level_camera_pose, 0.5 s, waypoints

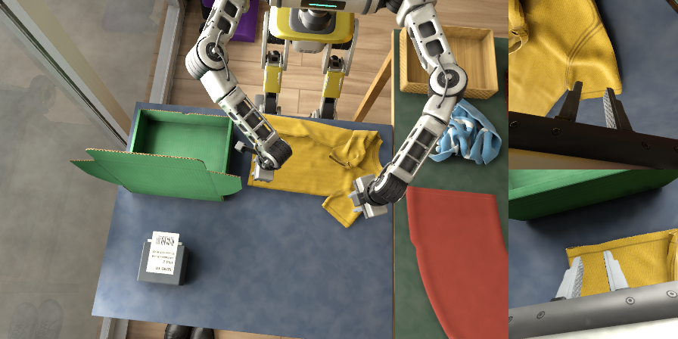R 2 1157 363, -26 96 12, 11 -9 99, 31. L 294 1149 252, -18 98 4, 28 9 -95, 33. Base. Camera 1220, 0 96 29, 100 0 0
R500789341474596512511491599031 L573787313482598504528509405033 B500500500

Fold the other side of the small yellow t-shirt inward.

R499795332472596508512495599034 L573795303477597495540505408032
